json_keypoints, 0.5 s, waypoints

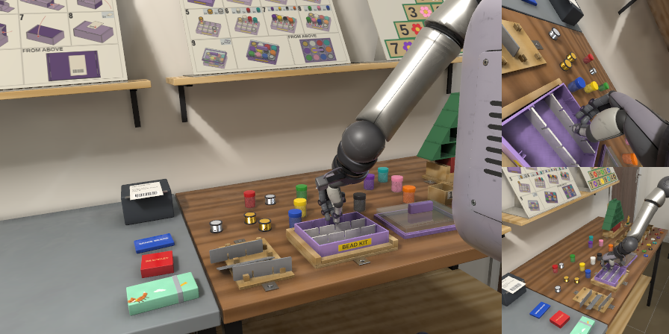R 516 -51 54, 4 -9 -99, 100 3 4, 7, tips 12 29 105, 20 50 106, 5 49 105, -9 34 55. Base. Camera -138 321 367, 92 -29 -26, -32 -95 -7
{"arm": {"points": [510.9, -39.7, 173.1, 502.2, -51.4, 53.2, 529.6, -50.6, 54.2], "thumb": [12.2, 29.2, 104.7], "index": [19.6, 49.5, 105.7], "middle": [4.8, 48.9, 105.0], "ring": [-8.5, 33.6, 55.2]}, "base": [0.0, 0.0, 0.000]}

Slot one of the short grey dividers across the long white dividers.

{"arm": {"points": [511.9, 56.7, 207.2, 504.1, 45.8, 87.1, 531.5, 46.5, 88.4], "thumb": [12.2, 29.5, 104.9], "index": [20.5, 49.5, 105.7], "middle": [4.8, 49.0, 104.9], "ring": [-8.5, 33.5, 54.8]}}
